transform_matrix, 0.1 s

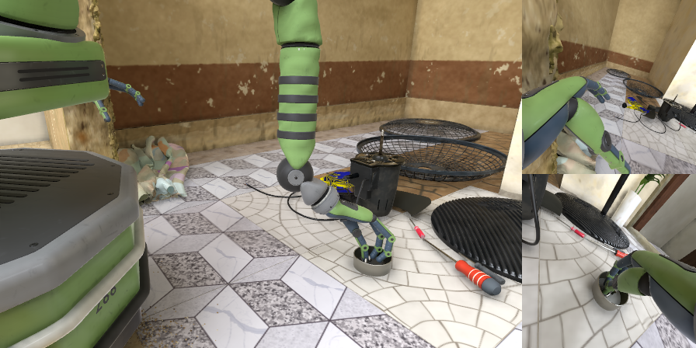R 371 -666 17, -2 -21 -98, 10 -97 21, 8, tips 22 54 144, 23 71 144, 6 82 143. L 569 -5 306, -1 -77 -64, -95 22 -24, 118, tips 15 27 141, 23 -110 144, 6 -110 144. Camera -341 -573 452, 93 17 -33, 18 -98 0
right matrix: 0.995 0.097 -0.022 0.371 0.091 -0.973 -0.211 -0.666 -0.042 0.207 -0.977 0.017; gripper: 0.008; thumb: 0.022 0.054 0.144; index: 0.023 0.071 0.144; middle: 0.006 0.082 0.143
left matrix: -0.322 -0.947 -0.014 0.569 -0.604 0.217 -0.767 -0.005 0.729 -0.239 -0.642 0.306; gripper: 0.118; thumb: 0.015 0.027 0.141; index: 0.023 -0.110 0.144; middle: 0.006 -0.110 0.144

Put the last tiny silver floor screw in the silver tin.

right matrix: 0.995 0.098 -0.022 0.371 0.091 -0.974 -0.210 -0.666 -0.042 0.207 -0.978 0.016; thumb: 0.024 0.054 0.144; index: 0.023 0.074 0.144
left matrix: -0.323 -0.946 -0.015 0.569 -0.604 0.218 -0.766 -0.005 0.729 -0.239 -0.642 0.306
